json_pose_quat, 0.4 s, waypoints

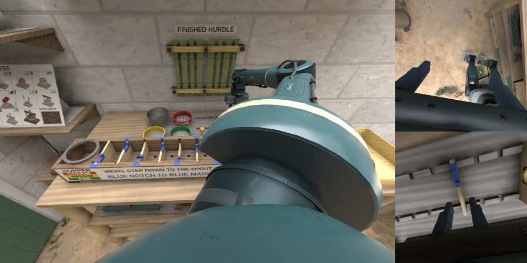R 240 -741 83, -1 1 -100, -84 -55 0, 30. L 348 315 466, 0 0 -100, 0 -100 0, 110. Base. Head -59 42. Camera 73 -72 543, 38 -64 -67, -86 -51 0
{"right": {"position": [0.240, -0.741, 0.083], "rotation": [0.000, -0.880, 0.476, 0.005], "gripper": 0.030}, "left": {"position": [0.348, 0.315, 0.466], "rotation": [0.001, -1.000, -0.001, 0.000], "gripper": 0.110}, "base": [0.000, 0.000, 0.000], "head": [-1.031, 0.733]}

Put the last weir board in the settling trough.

{"right": {"position": [0.238, -0.741, 0.042], "rotation": [-0.007, -0.880, 0.476, 0.005]}, "left": {"position": [0.347, 0.316, 0.466]}}
